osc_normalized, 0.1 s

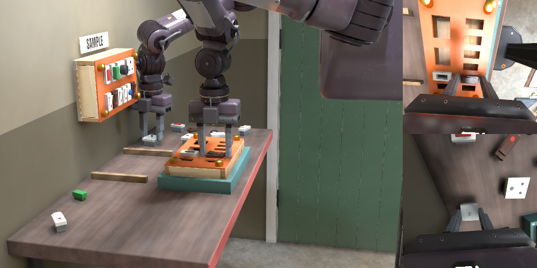R 606 -178 30, 4 0 -100, -98 19 -4, 39. L 364 45 67, -1 0 -100, -100 0 1, 49. Base. Camera 98 1119 432, 26 -92 -28, -96 -26 -3

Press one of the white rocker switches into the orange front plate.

[-0.043, 0.010, 0.044, 0.000, 0.000, 0.000, 1.00, 0.011, 0.006, 0.038, 0.001, 0.001, 0.027, 0.11, 0.000, 0.000, 0.000]
